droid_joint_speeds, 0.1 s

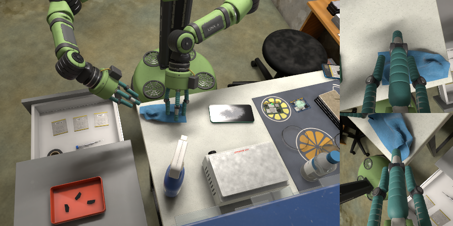R joints 65 69 -65 77 125 -74 -67, 521 -328 315, 20 69 -70, 92 -37 -10, 32. L joints 91 -20 -100 50 65 -63 93, 599 -202 313, 58 -16 -80, 15 -94 30, 47. Torso joints 561. Camera 1010 -369 1051, -48 17 -86, 25 97 5

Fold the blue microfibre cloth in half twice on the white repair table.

[-0.08, -0.24, 0.05, -0.63, 0.40, -0.36, 0.06, 0.69, -0.13, -0.06, -0.04, -0.15, -0.07, 0.09, -0.03, 0.54, 0.000]
